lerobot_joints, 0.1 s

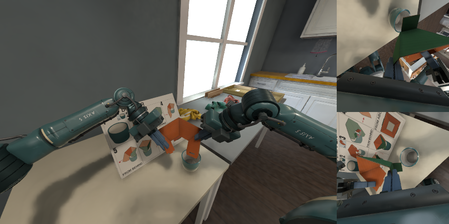R joints 51 72 -29 138 -96 80 84, 394 -218 1013, 50 35 -79, -27 -81 -53, 1. L joints 83 13 -72 82 -63 83 56, 402 -92 1000, -41 -54 -74, -9 -78 62, 1. Torso joints 329. Base. Camera 117 -25 1285, 85 -24 -46, -27 -96 0
{"right_j1.pos": 51.0, "right_j2.pos": 72.0, "right_j3.pos": -28.6, "right_j4.pos": 137.5, "right_j5.pos": -95.8, "right_j6.pos": 80.0, "right_j7.pos": 84.1, "right_grip.pos": 1, "left_j1.pos": 83.5, "left_j2.pos": 12.5, "left_j3.pos": -71.6, "left_j4.pos": 81.7, "left_j5.pos": -62.7, "left_j6.pos": 83.2, "left_j7.pos": 56.1, "left_grip.pos": 1, "t1.pos": 328.7, "forward.pos": 0.0, "left.pos": 0.0, "turn_left.pos": 0.0}

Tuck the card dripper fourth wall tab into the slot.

{"right_j1.pos": 53.3, "right_j2.pos": 69.5, "right_j3.pos": -29.8, "right_j4.pos": 136.3, "right_j5.pos": -95.9, "right_j6.pos": 84.4, "right_j7.pos": 93.9, "right_grip.pos": 0, "left_j1.pos": 83.9, "left_j2.pos": 11.2, "left_j3.pos": -72.5, "left_j4.pos": 80.9, "left_j5.pos": -62.8, "left_j6.pos": 79.6, "left_j7.pos": 65.7, "left_grip.pos": 0, "t1.pos": 328.7, "forward.pos": 0.0, "left.pos": 0.0, "turn_left.pos": 0.0}
